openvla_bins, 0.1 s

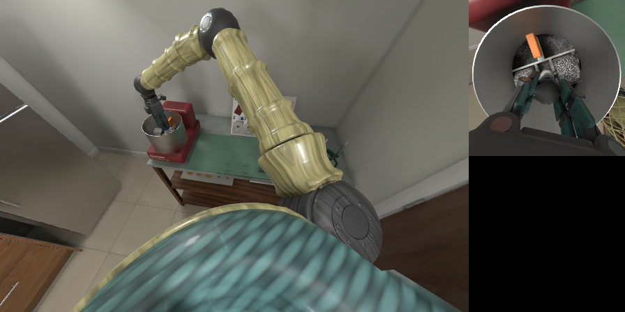R -421 -192 916, 0 61 79, 72 55 -42, 38. Base. Head -39 52. Camera 840, 0 -61 -79

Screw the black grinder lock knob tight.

128 128 128 128 152 162 1 128 128 128 128 128
